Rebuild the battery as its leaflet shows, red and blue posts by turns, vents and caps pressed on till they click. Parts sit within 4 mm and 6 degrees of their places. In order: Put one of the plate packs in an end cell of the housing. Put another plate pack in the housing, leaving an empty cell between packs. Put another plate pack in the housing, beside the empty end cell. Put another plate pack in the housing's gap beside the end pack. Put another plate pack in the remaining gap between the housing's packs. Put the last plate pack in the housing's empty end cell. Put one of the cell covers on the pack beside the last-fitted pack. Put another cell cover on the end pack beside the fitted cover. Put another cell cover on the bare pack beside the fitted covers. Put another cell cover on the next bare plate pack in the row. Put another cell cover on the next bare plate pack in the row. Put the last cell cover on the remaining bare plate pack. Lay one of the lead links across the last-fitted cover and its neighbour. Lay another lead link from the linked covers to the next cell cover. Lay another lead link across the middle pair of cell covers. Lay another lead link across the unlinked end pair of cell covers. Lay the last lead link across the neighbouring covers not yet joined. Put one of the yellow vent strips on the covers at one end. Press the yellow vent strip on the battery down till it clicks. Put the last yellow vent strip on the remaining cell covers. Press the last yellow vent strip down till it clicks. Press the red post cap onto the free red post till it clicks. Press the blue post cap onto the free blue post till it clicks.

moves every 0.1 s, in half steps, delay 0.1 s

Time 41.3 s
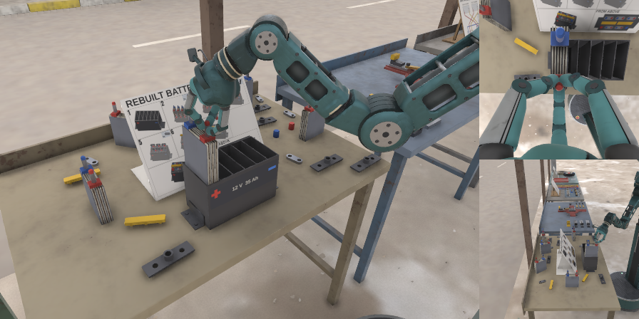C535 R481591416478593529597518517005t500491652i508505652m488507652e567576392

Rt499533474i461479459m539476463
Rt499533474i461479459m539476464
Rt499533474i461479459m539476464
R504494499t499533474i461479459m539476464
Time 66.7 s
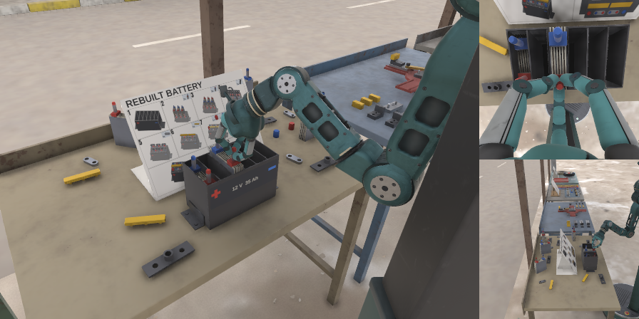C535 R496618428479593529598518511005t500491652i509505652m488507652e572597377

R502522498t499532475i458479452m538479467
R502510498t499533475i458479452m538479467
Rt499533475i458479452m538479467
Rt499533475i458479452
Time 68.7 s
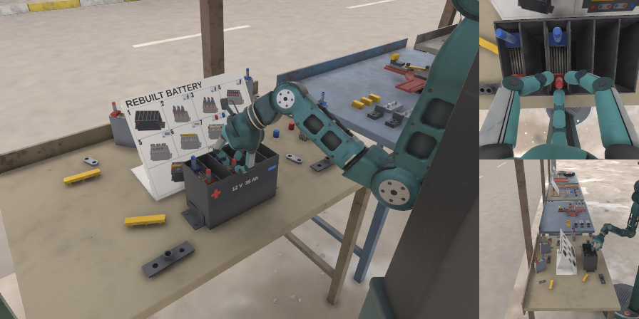C535 R496623428479593530598518511024t500481652i516509652m480512652e574597375

R507442503500504500500m503498500
R536452520500514502500m506496499
R568470538501526504500
R588484545501532506500
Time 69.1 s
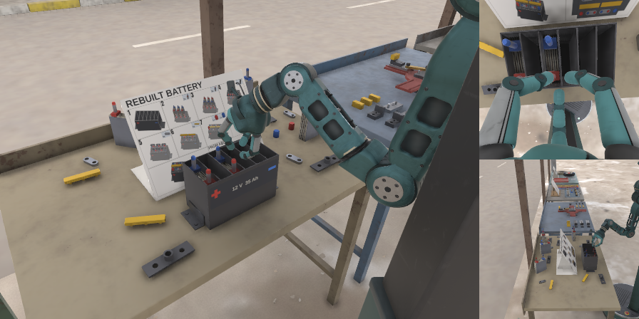C535 R501613430480593531598520505022t500481652i516509652m482511653e573597377

R590486547501534506500
R588486549501534506500
R586488549503534506500
R586490547505532505500
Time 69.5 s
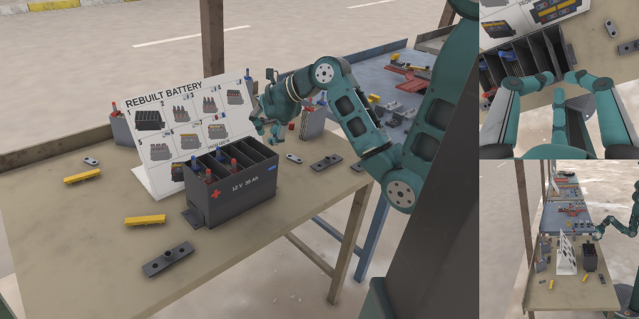C535 R521610441483592536595525480021t500481652i516509652m484509652e579597372

R586488545505532505500
R581488544503530504500
R572490540503528504500
R555492533503522504500
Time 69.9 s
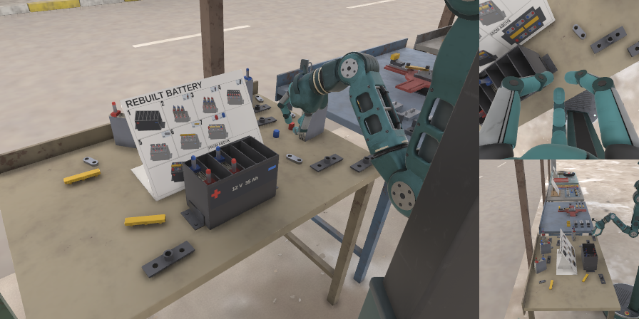C535 R539607451488590541587529460021t500481652i516509652m484509652e581597369

R538496521502516502500
R520498511
hold
hold
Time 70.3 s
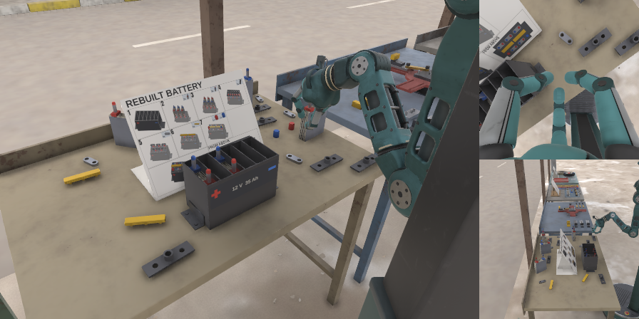C535 R546606454491590543582531453021t500481652i516509652m484509652e581597369

hold
hold
R498500502
hold
R498502502
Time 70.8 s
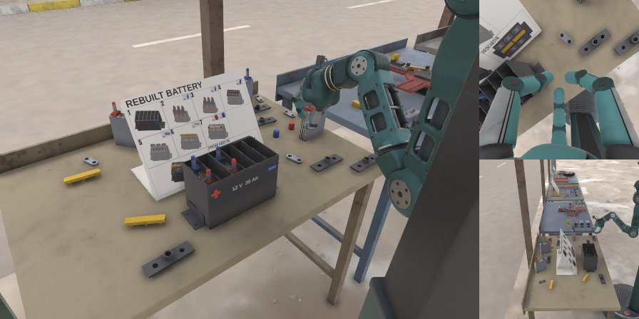C535 R546606455491590543582531453021t500481652i516509652m484509652e581597369

hold
hold
hold
B502500503
B506500510
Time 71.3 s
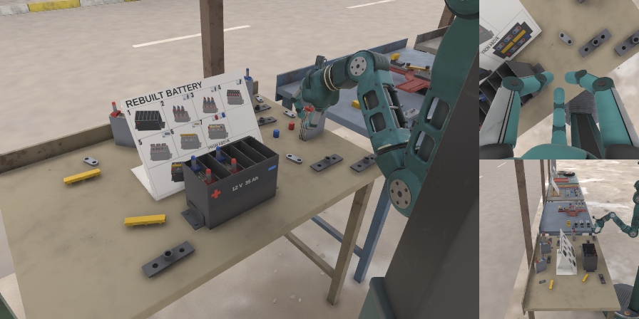C535 R545607455491590543582531453021t500481652i516509652m484509652e581597369

B513500521
R498500502 B520501533
B527501544
B532502553
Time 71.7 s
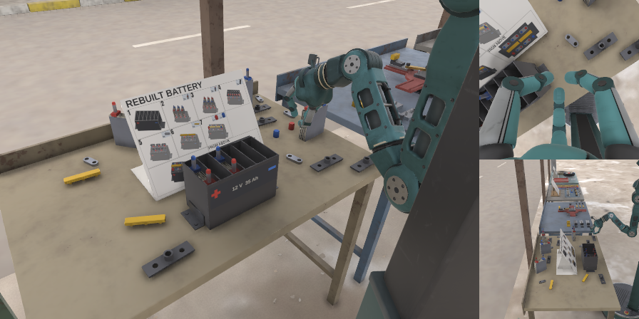C535 R539606457489589543585531458021t500481652i516509652m484509652e580597374

R496502504 B538502561
B542503567
B545503572
B546503576
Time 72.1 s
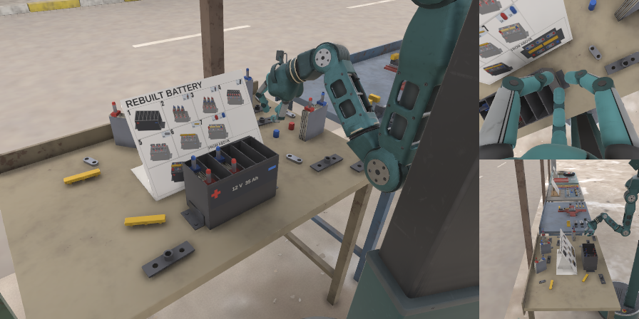C535 R520606464481590540591531473021t500481652i516509652m484509652e574597389

B548504578
B548504579
R499500498 B548504576
B546503572
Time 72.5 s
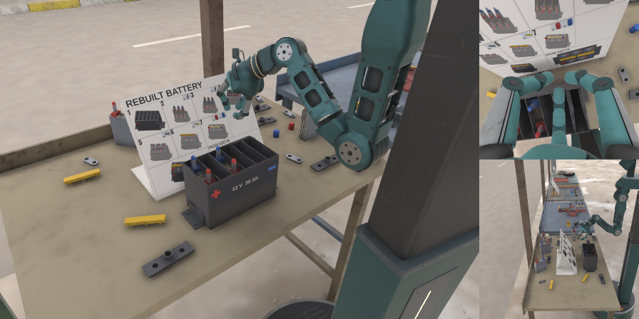C535 R492606467472590535595531496021t500481652i516509652m484509652e563597407

B543503568
B538503563
B534502555
B529502544
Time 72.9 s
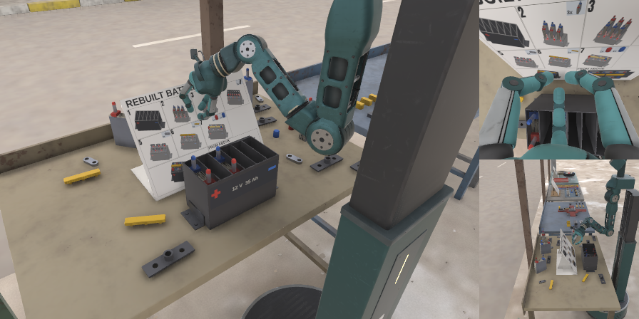C535 R468607465466590528594531515021t500481652i516509652m484509652e550597421

R503498499 B522501535
B515501525
B509501514
R504498498
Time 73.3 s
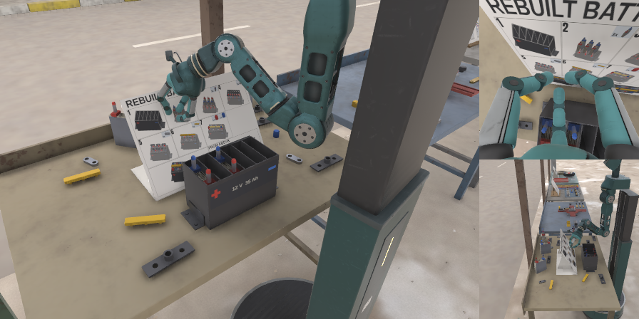C535 R455607462463590524592531526021t500481652i516509652m484509652e541597427

hold
hold
hold
hold
